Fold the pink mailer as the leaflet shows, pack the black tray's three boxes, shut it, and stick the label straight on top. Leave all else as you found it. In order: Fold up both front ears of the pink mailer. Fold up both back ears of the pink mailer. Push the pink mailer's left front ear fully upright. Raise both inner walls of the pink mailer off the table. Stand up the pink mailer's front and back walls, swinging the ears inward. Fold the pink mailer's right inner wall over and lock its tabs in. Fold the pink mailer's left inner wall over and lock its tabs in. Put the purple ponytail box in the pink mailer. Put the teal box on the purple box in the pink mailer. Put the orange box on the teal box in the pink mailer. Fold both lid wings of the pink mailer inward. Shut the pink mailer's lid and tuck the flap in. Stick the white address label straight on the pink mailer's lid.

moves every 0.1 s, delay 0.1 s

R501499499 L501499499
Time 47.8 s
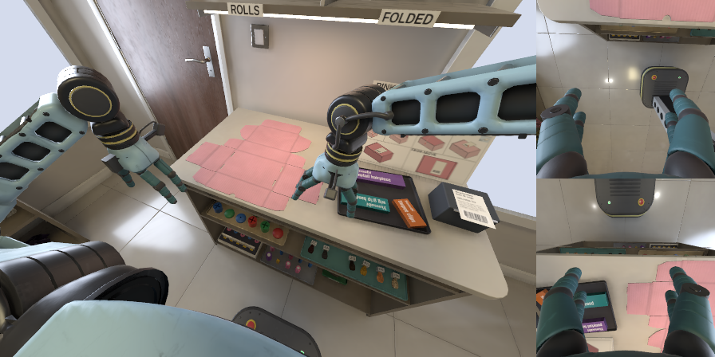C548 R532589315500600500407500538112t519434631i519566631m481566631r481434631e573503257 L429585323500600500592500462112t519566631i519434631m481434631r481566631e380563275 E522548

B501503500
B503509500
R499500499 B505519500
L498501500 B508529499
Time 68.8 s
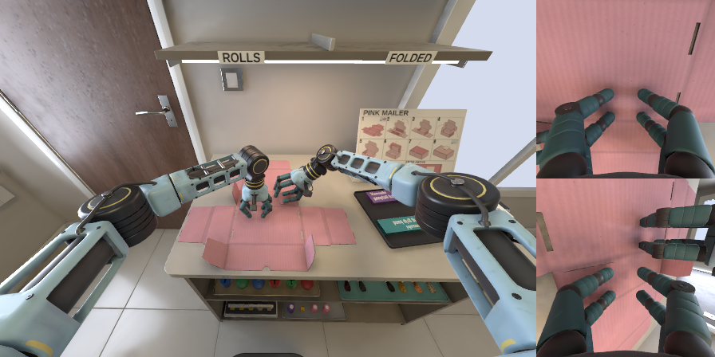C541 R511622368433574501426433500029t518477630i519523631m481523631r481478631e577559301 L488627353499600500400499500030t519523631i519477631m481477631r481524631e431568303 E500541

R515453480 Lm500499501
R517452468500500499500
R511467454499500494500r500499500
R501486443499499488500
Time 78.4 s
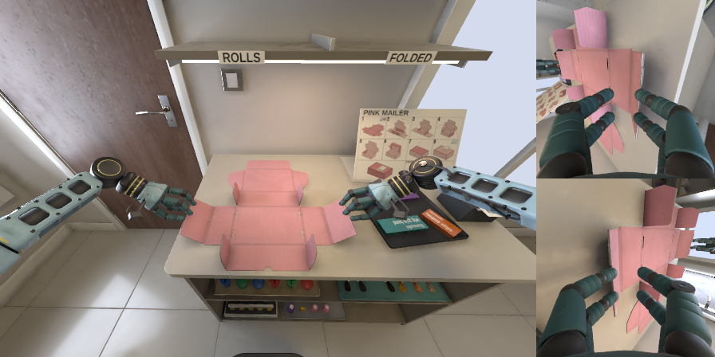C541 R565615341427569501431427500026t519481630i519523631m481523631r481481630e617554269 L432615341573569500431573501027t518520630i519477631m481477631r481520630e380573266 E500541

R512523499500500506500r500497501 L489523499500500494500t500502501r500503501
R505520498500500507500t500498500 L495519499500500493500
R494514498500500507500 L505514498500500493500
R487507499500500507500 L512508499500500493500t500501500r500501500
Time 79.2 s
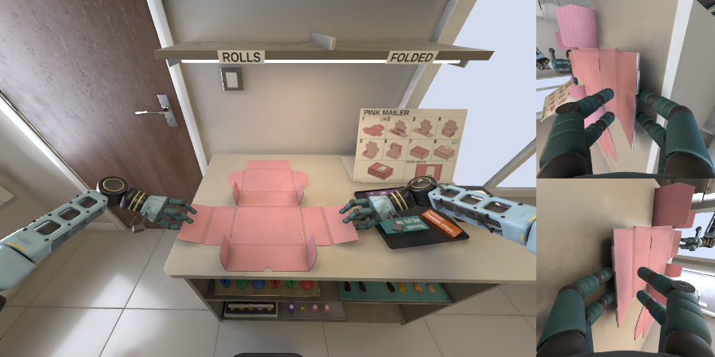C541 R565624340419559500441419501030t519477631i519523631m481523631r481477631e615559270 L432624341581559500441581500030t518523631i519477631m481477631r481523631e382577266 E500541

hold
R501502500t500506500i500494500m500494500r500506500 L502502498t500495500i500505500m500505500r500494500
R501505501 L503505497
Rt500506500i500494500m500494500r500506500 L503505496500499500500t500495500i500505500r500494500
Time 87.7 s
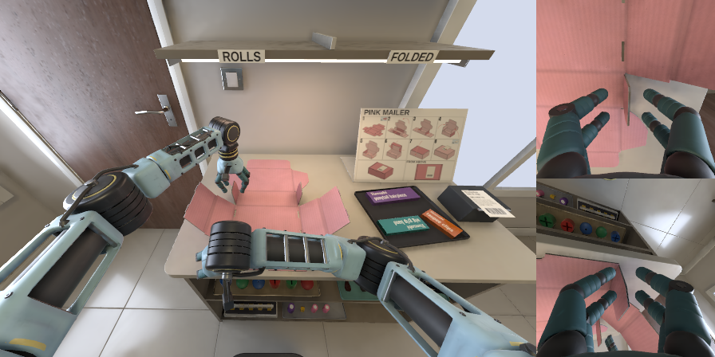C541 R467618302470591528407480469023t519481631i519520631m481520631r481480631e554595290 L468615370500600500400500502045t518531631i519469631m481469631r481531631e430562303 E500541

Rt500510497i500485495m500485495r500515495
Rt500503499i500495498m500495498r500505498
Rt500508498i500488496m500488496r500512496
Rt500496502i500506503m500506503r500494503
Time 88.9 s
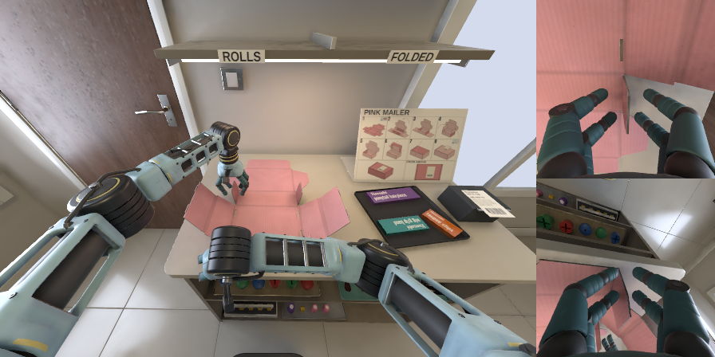C541 R466620302470591528407479469017t519483631i519517631m481517631r481483631e555595290 L467617370500600500400500502045t518531631i519469631m481483630r481517630e430563303 E500541

Lm500513497r500488497
Lm500511497r500489497
Lr500491498
Lm500512495r500488496
Lm500514494r500487495
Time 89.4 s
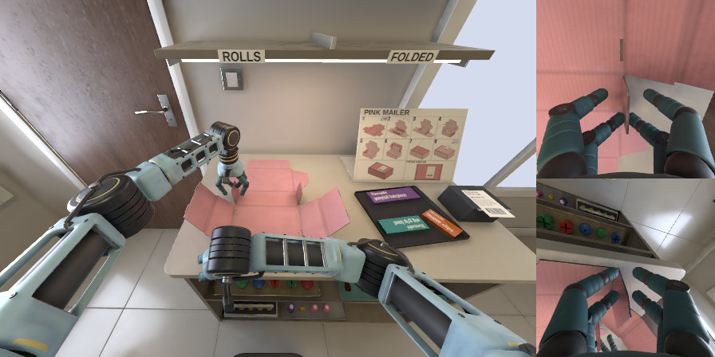C541 R466620302470591528407479469017t519483631i519517631m481517631r481483631e555595290 L467617370500600500400500502045t518531631i519469631m481492629r481508629e430563303 E500541

Lm500515492r500485492
Lm500516492r500484492
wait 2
Rm500487497r500514496
hold
Rm500487496r500514496
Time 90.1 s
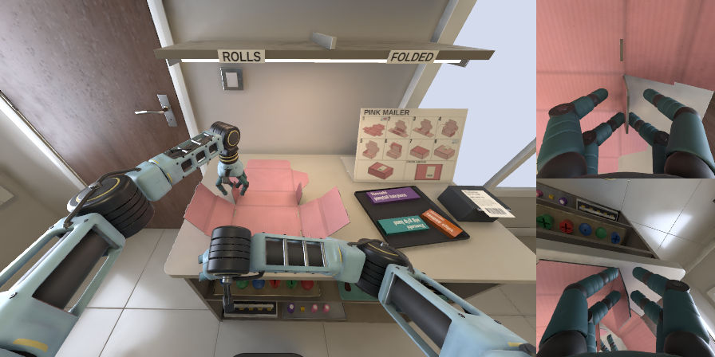C541 R466620302470591528407479469017t519483631i519517631m481509629r481491629e555595290 L467617370500600500400500502045t518531631i519469631m481493629r481507629e430563303 E500541

Rm500489496r500511496
Rm500486494r500514494
Rm500485493r500515493
Rm500484492r500516492
hold
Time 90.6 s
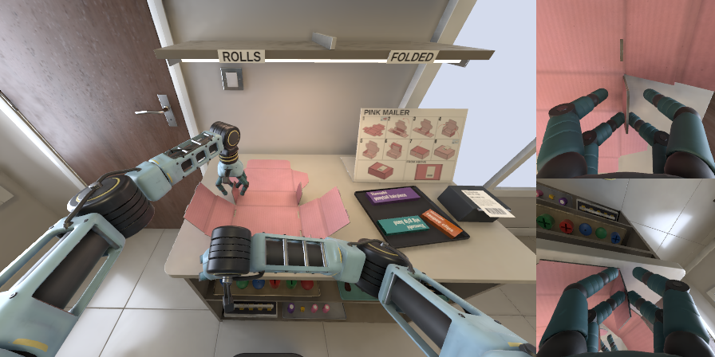C541 R466620302470591528407479469017t519483631i519517631m481508630r481493629e555595290 L467617370500600500400500502045t518531631i519469631m481493629r481507629e430563303 E500541

hold
R501494504495502501500 L501499498
R502488509490504502500 L502499497
R502483516484506502500 L503498497
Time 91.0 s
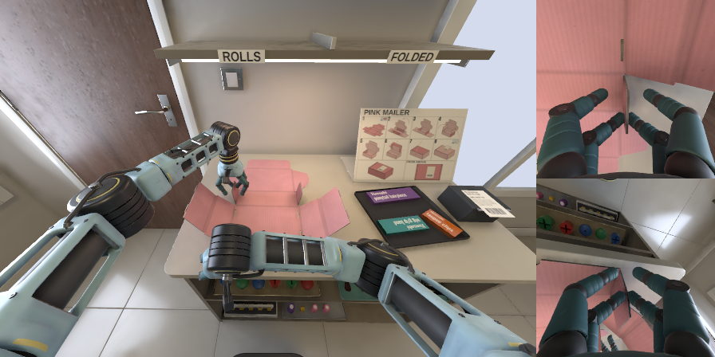C541 R467619303470592525407477471017t519483631i519517631m481508630r481493629e554595290 L467617370500600500400500502045t518531631i519469631m481493629r481507629e430563303 E500541

R502481521481507502500 L503498497
R502481526479508502500 L503498496
R502483529478509501500 L502498496
R501486531478509501500 L501498496
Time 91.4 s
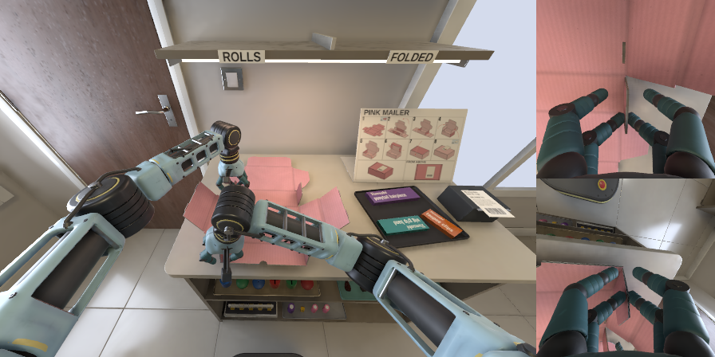C541 R467613310470595506406471485017t519483631i519517631m481508630r481493629e551593292 L468617370500600501400500502045t518531631i519469631m481493629r481507629e430562303 E500541

R501490530479508501500 L501499496
R500494527482507501500 L501499496
R500497523485506500500 L501499496
R501499518489505500500
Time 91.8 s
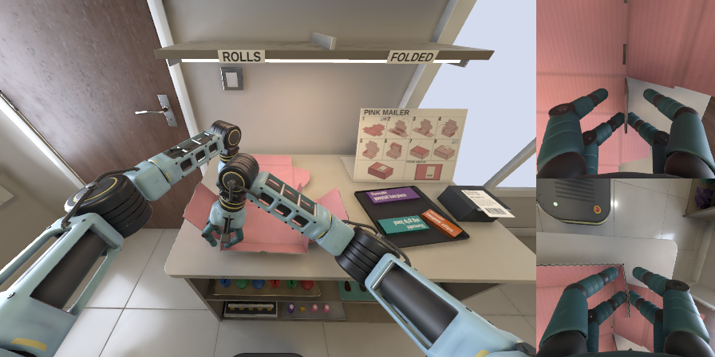C541 R467610318469594488405468499017t519483631i519517631m481508630r481494629e547589293 L468616369500600501400500502045t518531631i519469631m481493629r481507629e429562303 E500541

R501500512492503500500
R501501507496502500500
hold
hold
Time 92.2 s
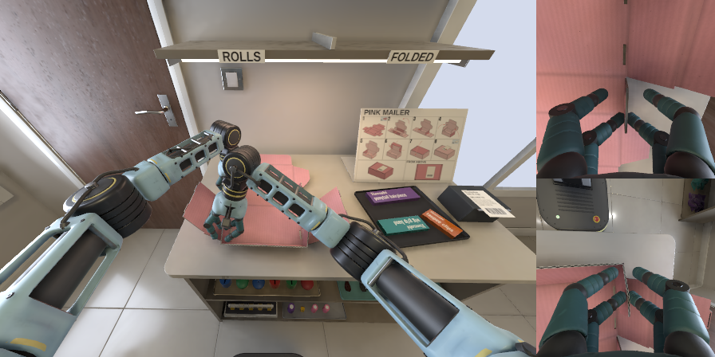C541 R467610321469593482405469504017t519483631i519517631m481508630r481494629e545587294 L468616369500600501400500502045t518531631i519469631m481493629r481507629e429562302 E500541

hold
R501500501m500494498r500504499
R501499501m500498499r500501499
R501498500t500499500i500501500m500501500r500499500 L501501498
R501494499501499499500t500496500i500504500m500503500r500497500 L500501499
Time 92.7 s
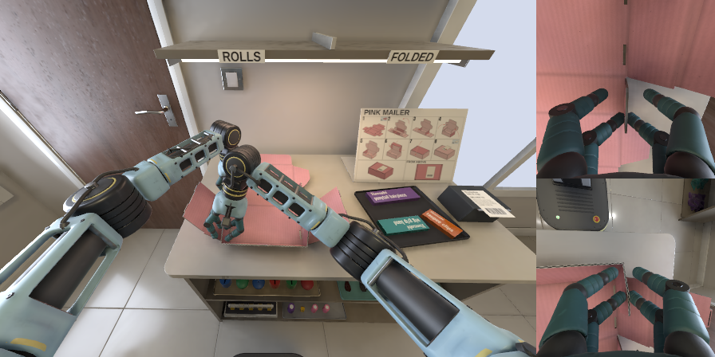C541 R467610321469593482405469504018t519483631i519517631m481510630r481493629e545587294 L468616369500600500400500502045t518531631i519469631m481493629r481507629e429562302 E500541

R503478496507492496500t500494500i500506500m500504500r500496500 L501501500
R505463491514483492500t500493500i500507500m500514500r500484501e501465515 L501501501
R508464486524471486500r500485502e506445522
R512476482531462481500e513435522
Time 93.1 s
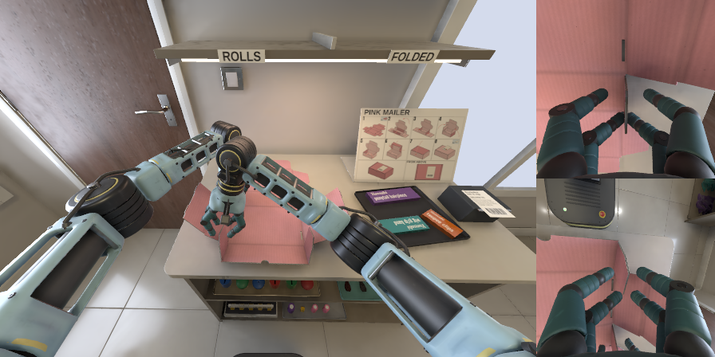C541 R468601319478597490404476486032t519476631i519524631m481520630r481481630e545578298 L468617369500600500400500502045t518531631i519469631m481493629r481507629e430563302 E500541

R514490478534456478500m500505501r500494501e513434517
R516500476535454476500e507445510
R516509473533452475500e502448505 Le503499501
R516516470531451474500e496457501
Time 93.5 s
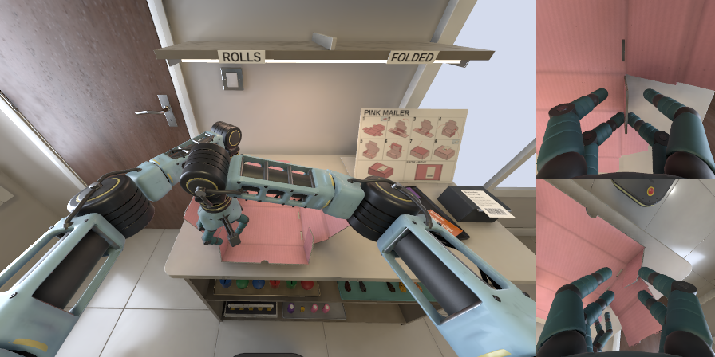C541 R473600313499597525423515438034t519475631i519525631m481525631r481476631e548559302 L468617369500600500400500502045t518531631i519469631m481493629r481507629e431563302 E500541

R515524467529450473500
R514531466527451472500
R512541472526458474500
R510547479525466479500
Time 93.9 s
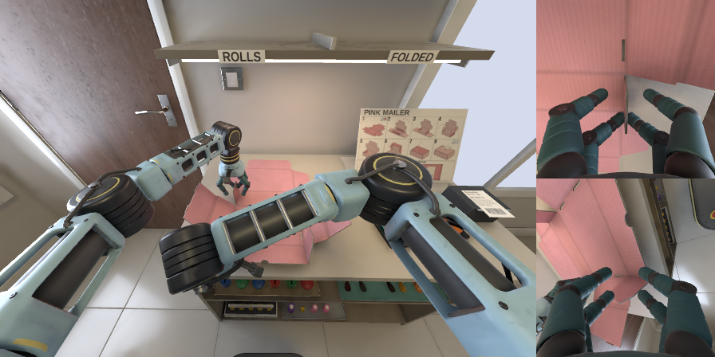C541 R477608304505582556474556421034t519475631i519525631m481525631r481476631e544550301 L468617370500600500400500502045t518531631i519469631m481493629r481507629e430562303 E500541

R507539487519478486500
R504525492511487492500
R502512496505494496500
hold
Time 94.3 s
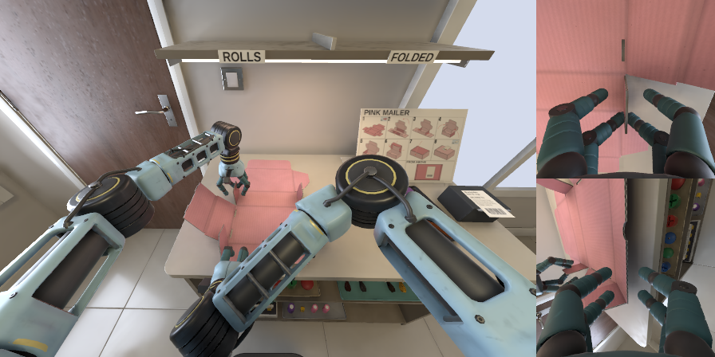C541 R479618301502571571498571429034t519475631i519525631m481525631r481476631e537551300 L468617370500600500400500502045t518531631i519469631m481493629r481507629e431562303 E500541

R501501499
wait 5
L501499498
hold
hold
hold
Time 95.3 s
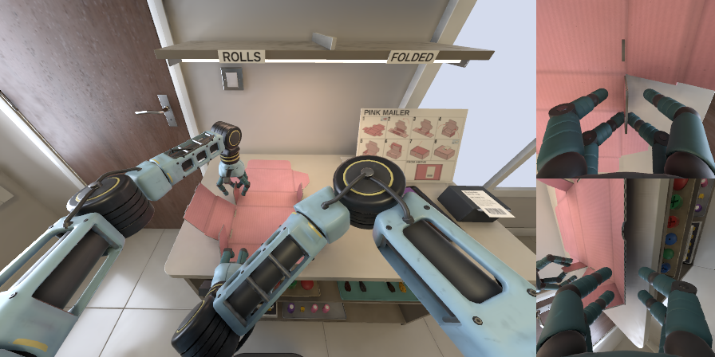C541 R479619301502571571498571429034t519475631i519525631m481525631r481476631e537551300 L468617369500600500400500502045t518531631i519469631m481493629r481507629e430562303 E500541

R502505505t500505500i500495500m500494500r500505500
R503510510
R503512515t500505500i500495500m500494500r500505500
R502510516t500505500i500495500m500494500r500505500
R501507512t500505500i500495500m500494500r500505500
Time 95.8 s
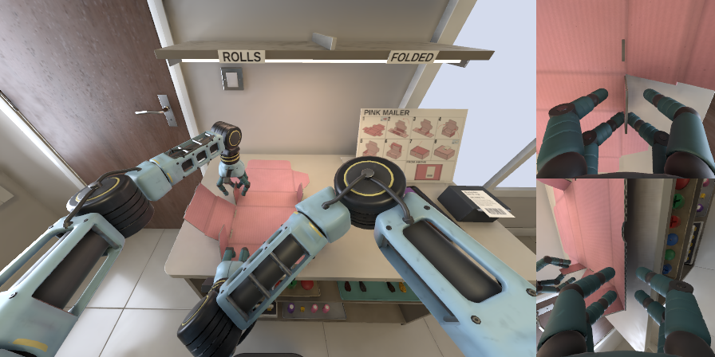C541 R479622304502571571498571429024t519480631i519520631m481519631r481480631e538552300 L468617369500600500400500502045t518531631i519469631m481493629r481507629e430562303 E500541

R501503506500500501500t500505500i500495500m500494500r500505500
Rt500505500i500495500m500494500r500505500
Rt500505500i500495500m500494500r500505500
Rt500505500i500495500m500494500r500505500
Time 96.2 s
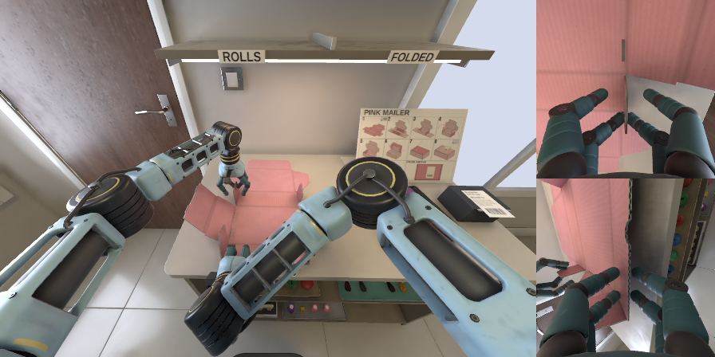C541 R479623307502571571498571429012t519486631i519514631m481513631r481486631e539552300 L469617369500600500400500502045t518531631i519469631m481493629r481507629e430562303 E500541

Rt500505500i500495500m500494500r500505500
Rt500505500i500495500m500494500r500505500
R500499500i500495500m500499500r500505500 L501498498
R501498502497500500500t500501500m500497499r500501500 L502495493500500498500
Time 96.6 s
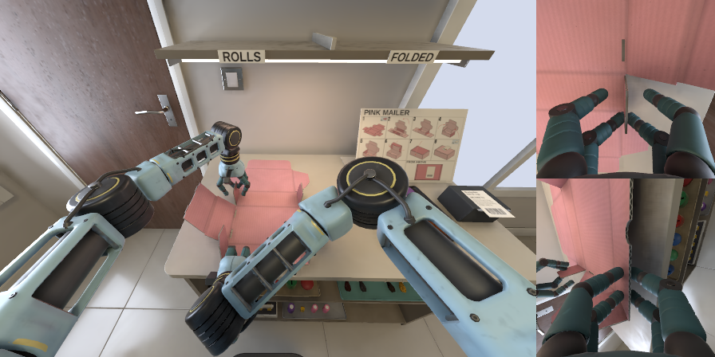C541 R479623307502571571498571429002t519491632i519509631m481508632r481491631e539552301 L468617369500600500400500502045t518531631i519469631m481493629r481507629e430562303 E500541

R501495504494500500500t500512494i500483491m500480489r500517491 L502491488500500496500
R502490508490500500500t500522486i500468477m500465475r500531478 L501487479500500494500
R502486512487500500500t500529480i500460466m500457463r500539467 L500484471499500492500
R503484517483500500500t500527481m500458464r500538469 L499486463499500489500
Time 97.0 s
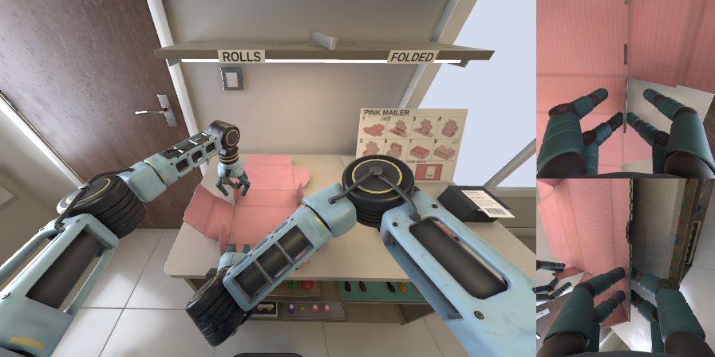C541 R480621308502576565498565424000t519494630i519507631m481507631r481494630e544550301 L469614366505600501400504502045t518531631i519469631m481493629r481507629e422563301 E500541

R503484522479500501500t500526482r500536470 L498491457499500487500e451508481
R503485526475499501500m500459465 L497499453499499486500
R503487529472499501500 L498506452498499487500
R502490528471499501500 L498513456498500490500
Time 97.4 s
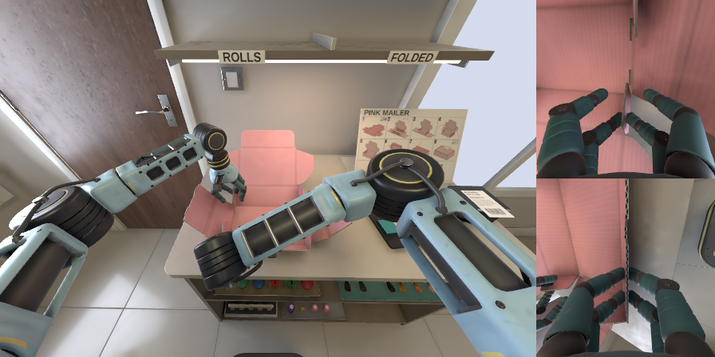C541 R480617314501589545499545411000t519494630i519506630m481506631r481494630e554550303 L468612353518598501402518502045t518531631i519469631m481493630r481507629e406566294 E500541

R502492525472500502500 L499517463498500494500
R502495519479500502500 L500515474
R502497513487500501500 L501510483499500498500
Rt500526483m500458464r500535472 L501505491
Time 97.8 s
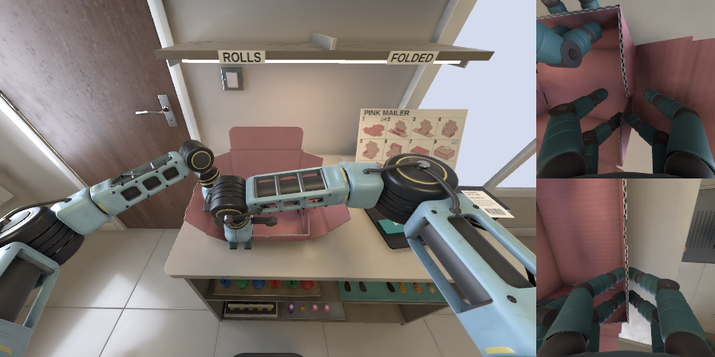C541 R481615321500598517500517402000t519494630i519506630m481507631r481495629e557553303 L468617342525597500403525501045t518531631i519469631m481493630r481507629e399570289 E500541

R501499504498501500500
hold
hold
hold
